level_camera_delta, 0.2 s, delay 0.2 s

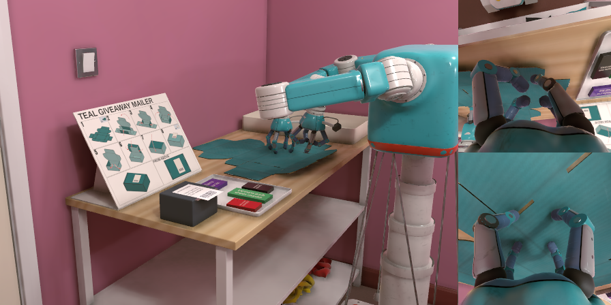R 205 520 1914, -1 100 -1, -52 -1 -85, 70, tips 0 -40 123, 42 0 123, 0 43 123, -42 0 123. L 256 435 1587, -15 99 8, 8 9 -99, 6, tips 0 0 123, 20 0 91, 0 -19 91, -20 0 91. Base. Camera 535, 0 27 96, 100 0 0

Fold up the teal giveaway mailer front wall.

R503497499500500500499t500499501i515500501m500499500r493500501 L517506524498513494501t500500500i500500501m500500500r500500501 B500500500
